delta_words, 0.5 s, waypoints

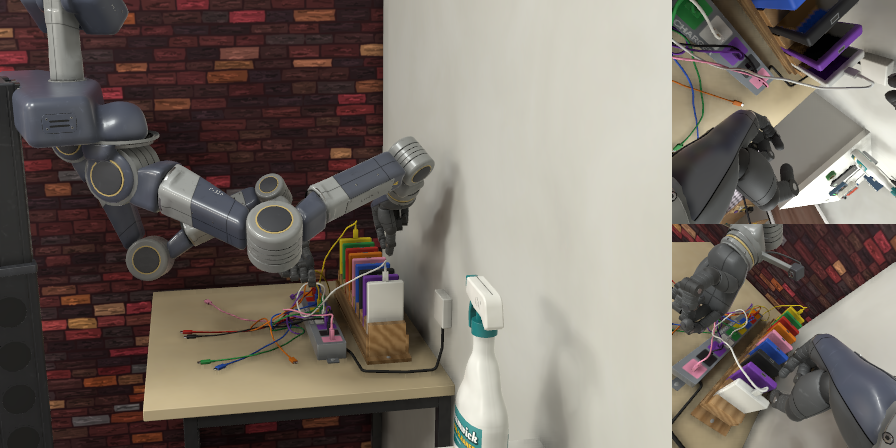R 96 507 1709, 5 99 11, -27 -9 96, 9, tips 16 30 124, 15 64 125, 6 43 74, -10 40 66, -22 39 60. L -57 539 1679, 22 -4 -98, -19 -98 0, 10, tips 17 -29 106, 17 -65 108, 6 -43 74, -10 -40 66, -22 -39 59. Base. Camera 739, 0 26 97, 100 1 0

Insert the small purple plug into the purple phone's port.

R left 20 up 13 away 18 tipaway 4 ccw 7 tipright 3t500499500i500500500m500500499r500500500l501500499 L left 33 down 8 away 123 tipaway 29 cw 4 tipright 21 close 1t500500500i499500500m500500500r500500500l500500500 B500500500
